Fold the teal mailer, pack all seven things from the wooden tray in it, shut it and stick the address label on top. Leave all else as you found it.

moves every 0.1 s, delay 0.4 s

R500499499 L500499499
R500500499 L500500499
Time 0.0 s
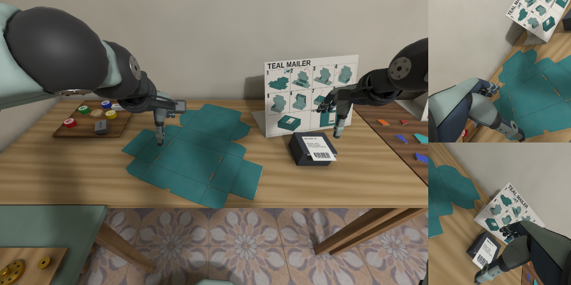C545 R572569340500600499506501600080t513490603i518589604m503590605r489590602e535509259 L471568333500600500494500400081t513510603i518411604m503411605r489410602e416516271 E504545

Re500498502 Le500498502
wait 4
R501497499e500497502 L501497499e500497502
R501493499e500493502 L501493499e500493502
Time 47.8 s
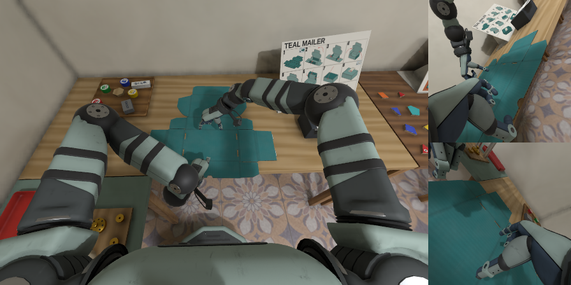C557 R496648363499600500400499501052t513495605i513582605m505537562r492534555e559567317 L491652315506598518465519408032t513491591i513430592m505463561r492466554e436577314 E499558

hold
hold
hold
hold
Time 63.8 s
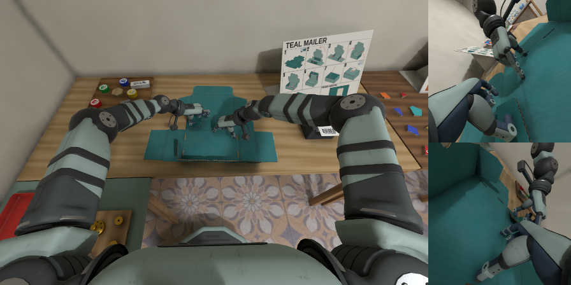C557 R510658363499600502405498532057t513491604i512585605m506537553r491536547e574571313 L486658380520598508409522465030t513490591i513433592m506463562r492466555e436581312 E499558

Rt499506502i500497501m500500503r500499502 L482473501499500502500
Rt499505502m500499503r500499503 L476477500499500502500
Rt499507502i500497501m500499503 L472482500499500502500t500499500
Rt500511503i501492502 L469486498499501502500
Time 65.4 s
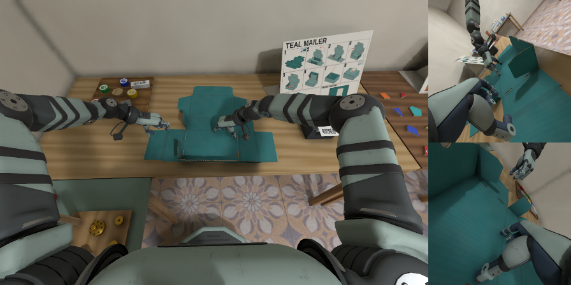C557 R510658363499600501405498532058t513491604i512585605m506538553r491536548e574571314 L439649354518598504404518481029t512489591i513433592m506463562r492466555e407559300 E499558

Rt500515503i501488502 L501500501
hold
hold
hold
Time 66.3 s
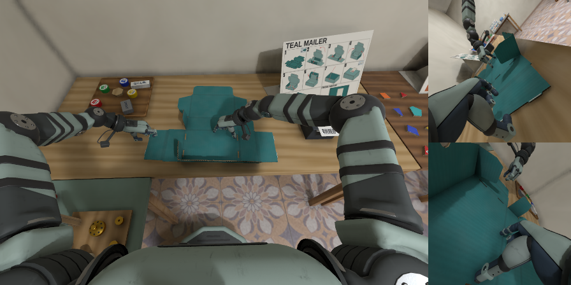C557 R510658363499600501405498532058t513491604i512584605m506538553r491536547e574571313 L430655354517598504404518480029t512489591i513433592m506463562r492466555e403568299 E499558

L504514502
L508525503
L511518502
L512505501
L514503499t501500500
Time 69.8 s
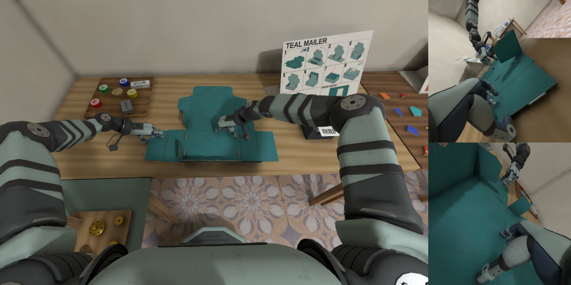C557 R511658363498600502405498532057t511489603i511581606m506536557r491535551e575571313 L441657355530595506407531482030t513490591i513433592m506463562r492466555e404575299 E499558

Rm500500501 L521467500501500493500
Ri501501500 L531469500500500502500
L537475500498500509500e513452507
L539482500497500512500
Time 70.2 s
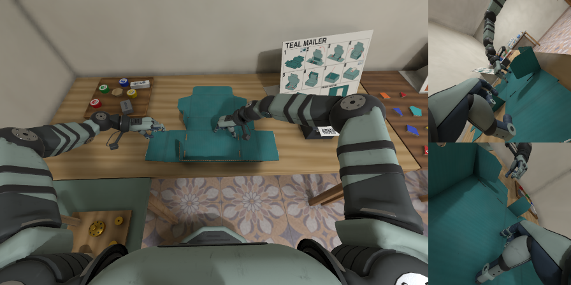C557 R511658363499600502405498532057t511490603i512583606m506536559r491534553e575571313 L446643355552585510417553483029t513489591i513433592m506463562r492466555e399577295 E499558

L541487500497500513500
L541494500498500512500
L543500500498500510500
L543506500498500508500
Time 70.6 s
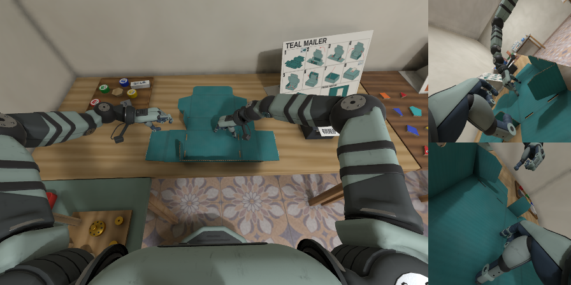C557 R511658363499600502405498532057t511490603i512583606m506536560r491534553e574571313 L460631355544590509412545482029t513489591i513433592m506463562r492466555e403558297 E499558

L539508500499500505500
L524506500500500502500
L505502501
L485496501500500499500
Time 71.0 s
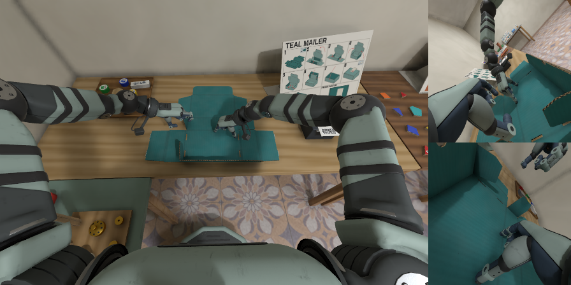C557 R510658363499600502405498532057t511490603i512583606m506536560r491534553e574571313 L476631354531595506407531481029t513489591i513433592m506463562r492466555e417548303 E499558

L469491502500500498500
L462488501500500498500
L459487502500500498500
L456485502
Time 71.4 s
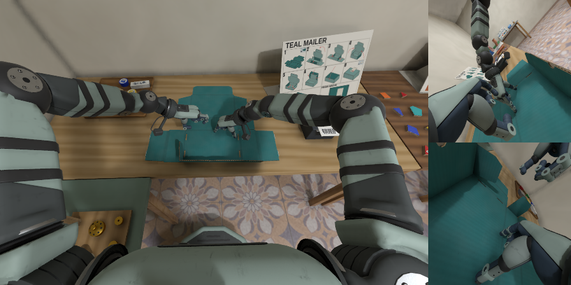C557 R510658363499600502405498532057t511490603i512583606m506536560r491534553e574571313 L483632354527596506406528481029t513489591i513433592m506463562r492466555e420547304 E499558

R503513496 L459485503500500501500t500501500i500499500
R503496496t501503501i501501500m500500501r500500501 L492492509498498507500t501505503i500495503
R503475497t501501500i501502499m500500502 L529500516496496513500t500508507i500494506
R503455499i501503499r500500502 L550503518496495516500t500510510i500490510
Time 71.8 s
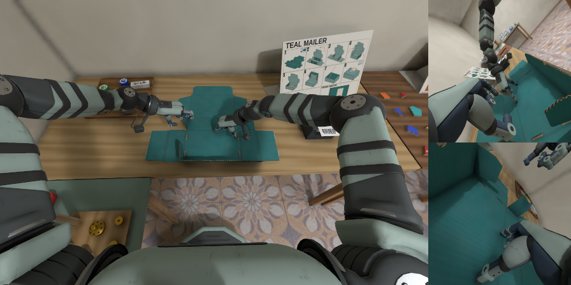C557 R511658363499600502405498532057t511490603i512583606m506536560r491534553e574571313 L464625354530595506407531481029t513489591i513433592m506463562r492466555e410546298 E499558

R506448496500501500500t501502500i501500500 L554504516497495516500t500509509i500492509
R510459486500502500500t501505500i500497499 L542507511498496513500
R514472476500503499500t500508495i500493494e524482486 L528511507498497509500i500499502
R521487465499505498500i500491490 L514513504499498504500
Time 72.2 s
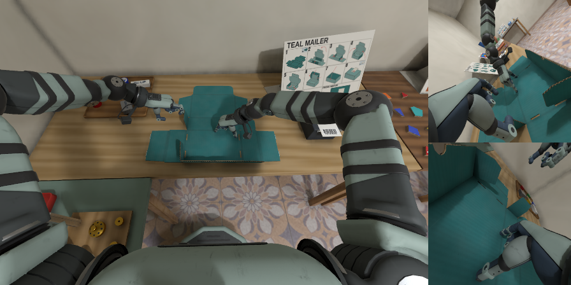C558 R512651361500600500405500532054t512493604i512584606m506536561r491534554e577562310 L468624358518598503405518476038t513495596i513427597m506463562r492466555e422540299 E499558

R527495457498505498500t500505494i500498494 L505514501
R529499454498506498500t500505494i500498495 L501515499
R529500453499506498500t500502499i499500500r500500499 L501515498
R530500452499506498500t500501498i500500499r501500500 L502516498
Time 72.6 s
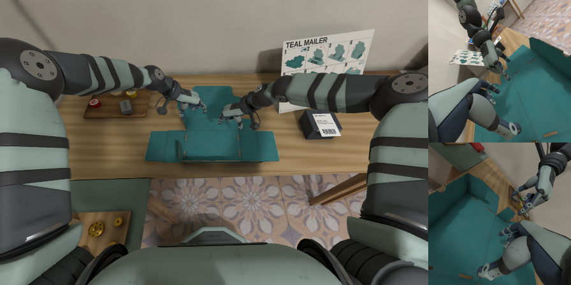C558 R518636352502600500407501537042t513501601i513574600m506536562r491534556e587553303 L483629364500600500405500470048t513502603i513419604m506463562r492466555e436541304 E499558

R530499453499506498500t500501499i500499500e535505466 L501515499
R530499453498506498500i500499499r500500499 L501515499
R528501454498505498500t500501498i500499498r500499500 L501516499
R521504458499503498500t500501500i500500499 L501522499
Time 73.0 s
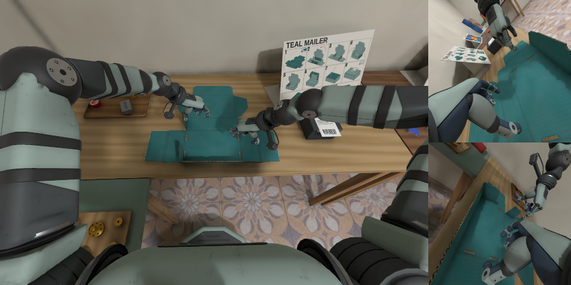C558 R532635332504600498411505545038t513504597i512574597m506536562r491534555e604550290 L484636364500600500405500470048t513502603i513420604m506463562r492466555e437545306 E499558

R513508464499500498500m500500499r500500499 L500529499
R502515476499497498500t500500499m500500501r500501500 L499536499
R494521487501498500500m500500501r500500501 L499537500
R494523496503505503500r500500501 L498527500
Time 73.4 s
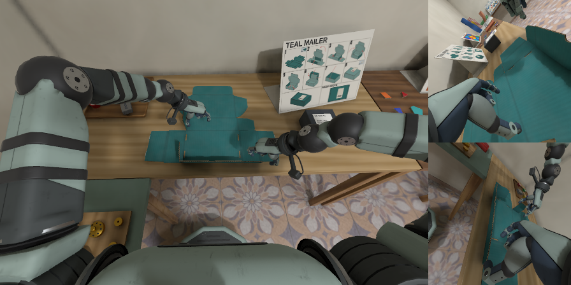C558 R544636312506600496415507551036t513506595i513572595m506536562r492533555e617555274 L484643364500600500405500470048t513502603i513420604m506463562r492466555e438551309 E499558

R498522502505512506500 L499512499
R500522503506516508500 L500506498
R500523504506517508500 L499509497t499499501
R500523506506517507500 L498511498t499498501
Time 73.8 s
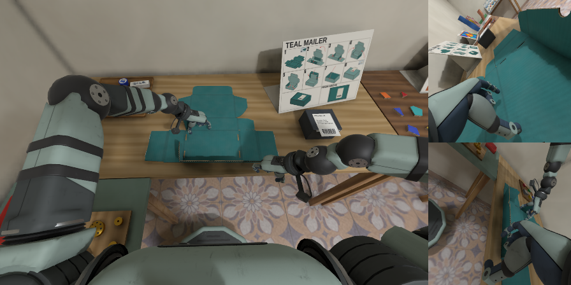C558 R544643305506600497414507550036t513506594i513573596m506536563r492534555e619560272 L484657364500600500404500470048t513502603i513420604m506463562r492466555e439562311 E499558

R500522506506515507500 L497514498499500500500
R500514504504510504500 Lt499496501i500498500
hold
R499500502 Lt499496501
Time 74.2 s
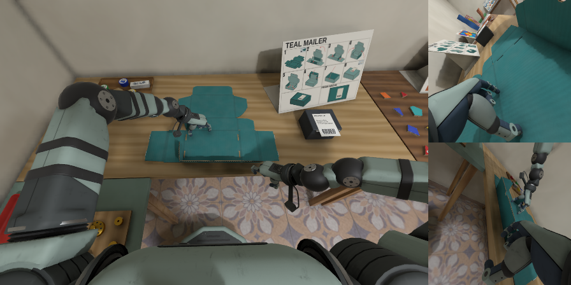C557 R543654309494600506431492571036t513506594i513573596m506536563r492534555e621571270 L485658366500600501404500470051t513505603i512420604m506463562r492466555e439564312 E499558

hold
Lt498495501
Lt498494501
R498500502 Li500497501
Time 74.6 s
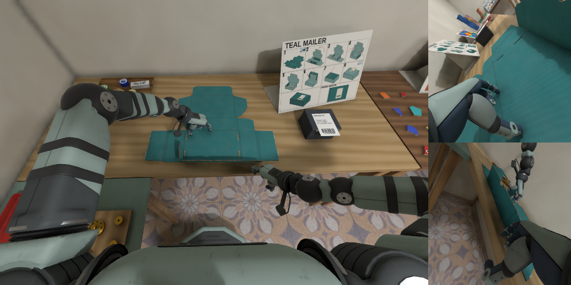C557 R543658310492599510438487577036t513506594i513573596m506536563r492534555e621575271 L485658366500600501404500470051t513504604i513420604m506463562r492466555e440564313 E499558

R497500503
L497515498t498494501i500497500
hold
R499500501 Lt497494501
Li500497499
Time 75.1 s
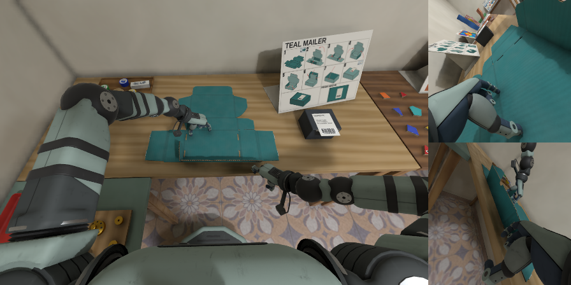C557 R543658311491599511437486577036t513506594i513573596m506536563r492534555e621574272 L485658366500600501405501470050t514503604i513420606m506463562r492466555e440564313 E499558

R500499504 Lt497493500
R507497516501499501500 Li500496498
R512494528502499502500 Lt497492500
R511495534502498502500 Lt496492500i499497499
R505496535501498501500 Li499499500
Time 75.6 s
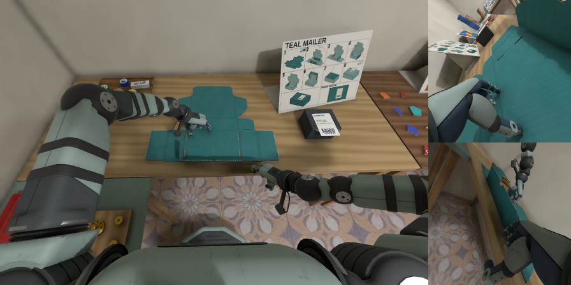C557 R543658311491599510437486577036t513506594i513573596m506536563r492534555e621574272 L485658366500600501405501470050t514504604i513420605m506463562r492466555e440564313 E499558

R494497534i500500499e489493524
R484496531500502500500e484494530
R477495521499507499500e481496531 Li500501500
R473493512498513498500i499501500
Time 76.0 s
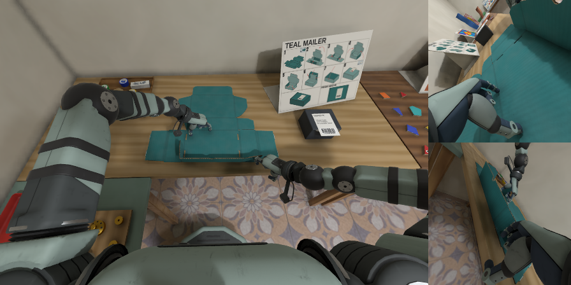C557 R547655324489598513436483575036t513506594i513572596m506536563r492534555e620571274 L484658366499600501405499470050t513503604i513417604m506463562r492466555e440564313 E499558

R472492504497516498500 Li500501501
R473492500497518498500i500502500 Lt496492500
R475494496497518498500 Li500502501
R476495493498516499500t500502498i501498497
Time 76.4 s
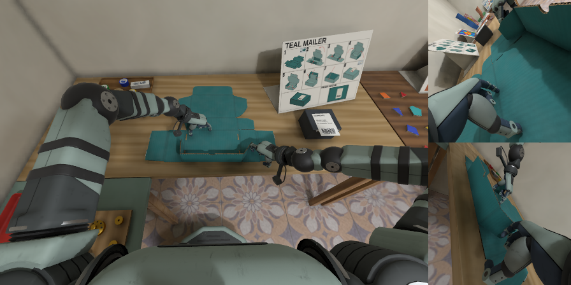C557 R540653333490599513441484579035t513506594i513572595m506536563r492534555e612568287 L484658366499600501405499470050t513503604i513417604m506463562r492466555e440563313 E499558

R477497492499512499500t500505497i501494497e453490531 Lt495493500i499503501
R479500492499507499500t501508497i501491497
R486502495500502500500t501510498i501490499 Lt496493500
R492503498500498500500t501510499i501490500 Li500503500
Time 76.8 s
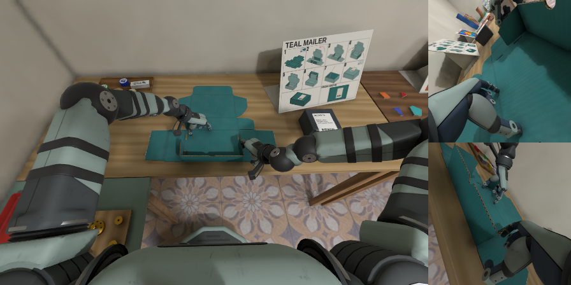C557 R528650331496599510466489593035t513507593i513572594m506536563r492534555e596562302 L484658366499600501405499470050t514502604i513417604m506463562r492466555e440563313 E499558

R496503499500497500500t501510500i501490500 Li500504500
R496503500500497500500t500497500i501494500 Lt497494499
R495502500500497500500t499497500i500500499m500500499 Lt498493500
R495502500500497500500t499499499i500500498m500500497r500500498 Lt498492500i500504501
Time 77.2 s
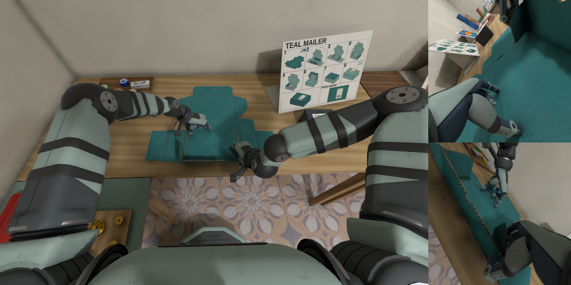C557 R522650329496599511470489595020t514516591i514561592m506536563r492534555e585562309 L485658366499600501405500470050t513502604i512418605m506463562r492466555e441564313 E499558

R495502499501497500500 Li500505501
R495502499501497500500t500503499i500497499m500500497r500500497
R495502499500496500500m500500497 Li499505501
R496503500500496500500r500500498 Lt497491501
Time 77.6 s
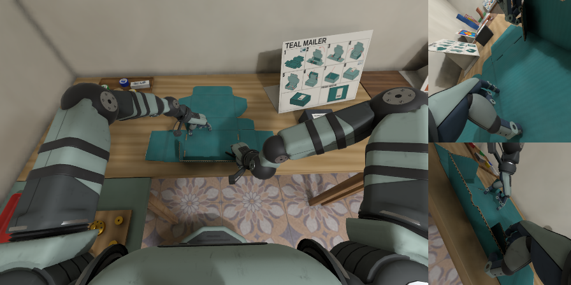C557 R520651328496599511466488593018t513516591i514557591m506536562r492534555e585563309 L485658366500600501405500470051t514503603i513418604m506463562r492466555e440564313 E499558

R496503500500497500500t501502500i500498500m500500498r500500498 Lt498490501i499506501
R495502500500497500500i500498500r500501498
R494502499501497501500i500498500
R495502499501497501500t500502500i500498500 Lt498489501
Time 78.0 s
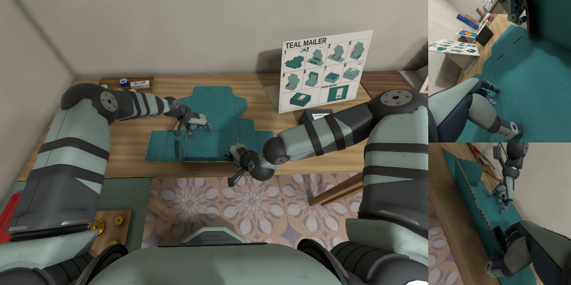C557 R518652328495599512461487591014t513519590i515555590m506537558r492534552e586564308 L485658366500600501404500470051t514503603i513418604m506463562r492466555e440564313 E499558

Ri500498500 Lt498488500
Rt500502500i500498500
Rt500502500i500497500 Lt499487500
Li500507500
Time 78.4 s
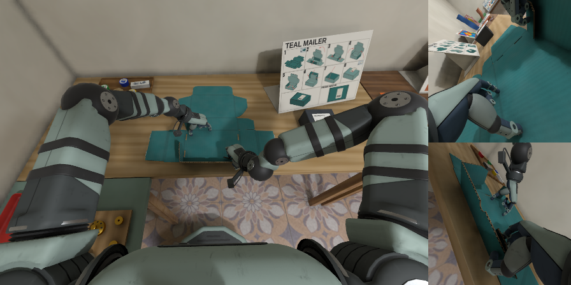C557 R516652327494599513458486589012t514520590i515553590m506537557r492535550e586565308 L485658366500600501404500470051t514504604i513419605m506463562r492466555e440564313 E499558

Rt500502499
R500498501
R502488501t501500500i500500499 Lt498488500i500508501
R503477501t500499500i500501500
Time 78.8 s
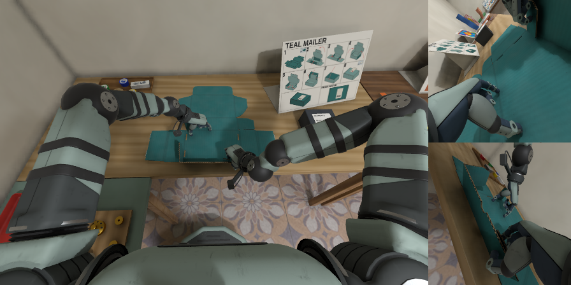C557 R515652327494599513457486589008t514523590i515551591m506537557r492535550e587566308 L485658366499600501404499470050t514502604i513418604m506463562r492466555e440564313 E499558

R504473500t500498500i500502500 Li499508502
R505475503499499499500t499500500i500500501e508479491
R507482515499494499500t499499500i500501500
R508488528500489500500t499496500i499506500m500500503r500499503 Li500509501
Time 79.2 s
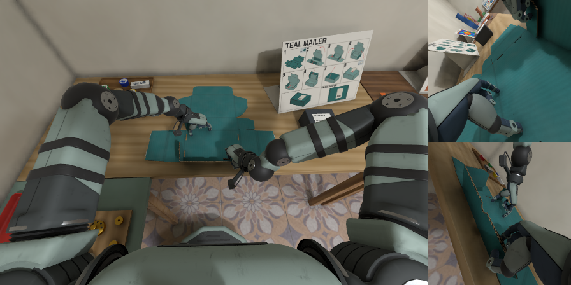C557 R516647327493599513456486589008t515523590i515551591m506537557r492535550e587561307 L485658366499600501404499470049t514502604i513418604m506463562r492466555e441564313 E499558

R510492538500485501500t499492501i498510500m500500504r500499504
R511494544501482501500t498492500i498512500m500500504r500499504
R511496545501482501500t498492500i499510500m500500503
R511496545500482501500t499495500 Li500509502
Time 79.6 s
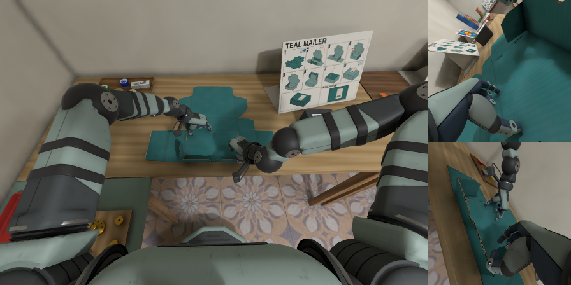C557 R519639331494599512451486586010t514521590i515552591m506537557r492535550e595556302 L485658366499600501404500470049t514502604i512418604m506463562r492466555e441564313 E499558

R510496544500482501500t501498500r500500501
R509496544501482501500e489506510
R510496544501482501500e484509514
R512498543500483501500 Li500509501
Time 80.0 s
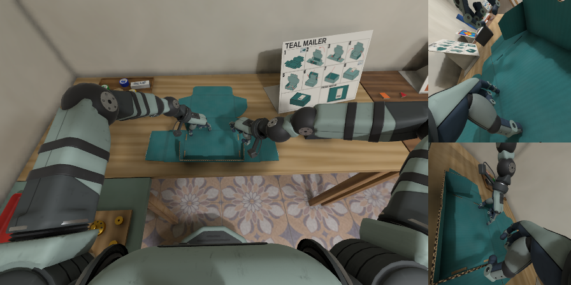C557 R523636350489599511431485570027t512512591i513566591m506536562r492534555e599558298 L484658366499600501404500470049t514502604i512419604m506463562r492466555e440564313 E499558

R517504535500486500500
R523512525501490500500
R530522514501494500500 Li500509500
R532532506
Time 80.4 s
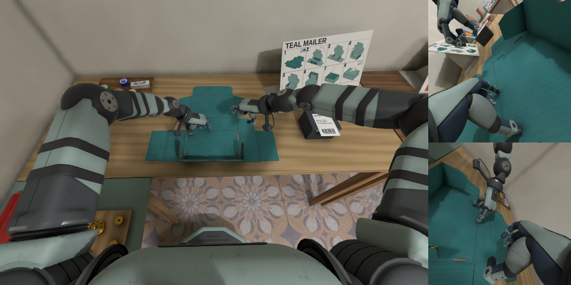C557 R528634371485599508413483546028t513511591i513567591m506536562r492534555e592561304 L484658366500600501404500470049t514502604i512419605m506463562r492466555e440564313 E499558

R525542502
R514543501
R505526500
R500509500
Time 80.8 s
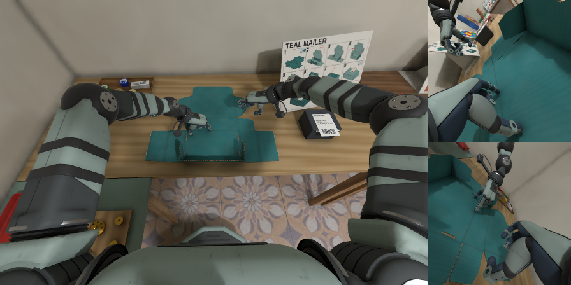C557 R540643378484599507408483536028t513511591i513567591m506536562r492534555e589569307 L485658366499600501405500470049t514503604i512419604m506463562r492466555e440564313 E499558

hold
hold
hold
Li500509502
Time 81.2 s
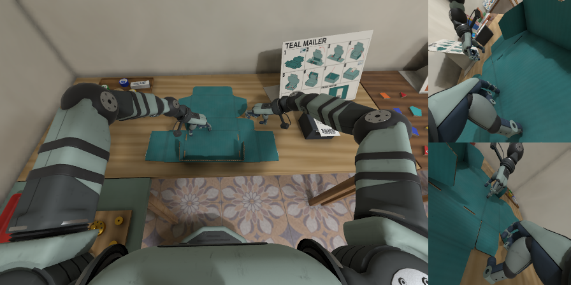C557 R544655377484598507409483537028t513511591i513567591m506536562r492534555e588577307 L485658366499600501405500470049t514503604i512419604m506463562r492466555e440564313 E499558

R500501501
hold
hold
R499503501 Li501509501
R498514501
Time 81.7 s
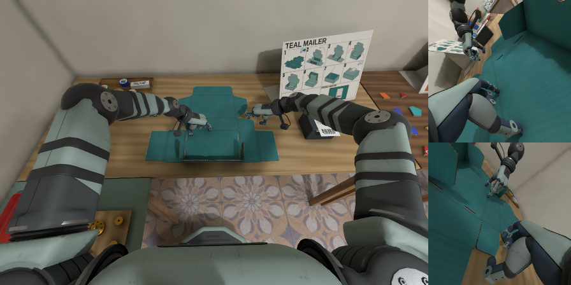C557 R544655378484598507409483537028t513511591i513567591m506536562r492534555e588577307 L485658366500600501404500470049t514503604i512419605m506463562r492466555e440564313 E499558

R496523501
R493517501
R490506501
R488503500
R488503500
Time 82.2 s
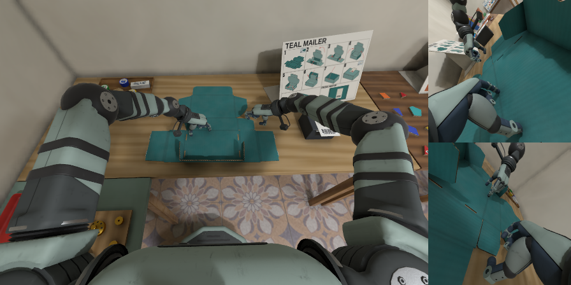C557 R544660378484599507409483537028t513511591i513567591m506536562r492534555e586581308 L485658366500600501405500470049t514503604i513419605m506463562r492466555e440564313 E499558

R492503500
hold
Rt501501500
hold
